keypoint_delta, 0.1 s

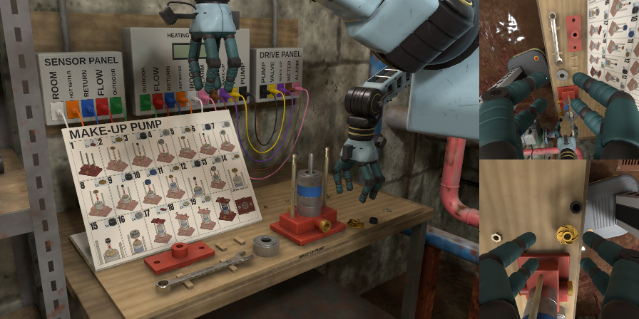R 286 367 977, -1 100 0, 57 0 -82, 53, tips 18 -34 131, 19 35 131, -19 35 131, -19 -35 131. L -47 82 761, 0 100 0, -46 0 89, 29, tips 19 23 131, 19 -23 131, -19 -23 131, -19 23 131. Base. Camera 464, 0 28 96, 100 0 0

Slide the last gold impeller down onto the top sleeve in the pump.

R514530492506500508495500491i500500500m500500500r500499500 L500500500498500504502500496t500500500i500499500m500500499r500500500 B500500500
